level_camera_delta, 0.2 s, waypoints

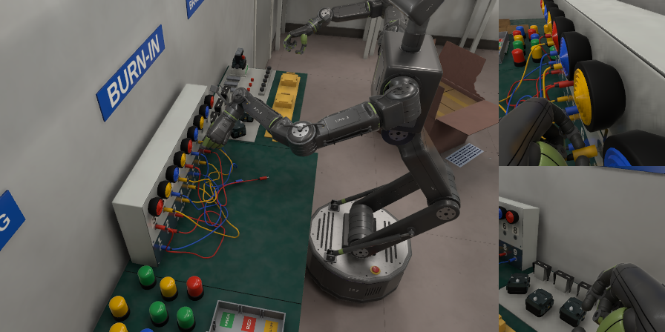R 196 793 1623, -24 82 -51, -95 -31 -4, 10, tips 18 29 106, 18 65 108, 7 43 74, -10 41 66, -21 39 59. L -166 893 1100, -60 80 10, 18 1 98, 1, tips 17 -35 106, 18 -56 108, 7 -45 62, -10 -43 56, -22 -42 51. Base. Camera 1030, 0 67 74, 100 -1 0

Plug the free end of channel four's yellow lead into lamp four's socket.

R500500500500500500501t500500500i500500500m500500500r500499501l501500499 L496497505500500500499t505474482i506523481m500500500r500500500l501501500
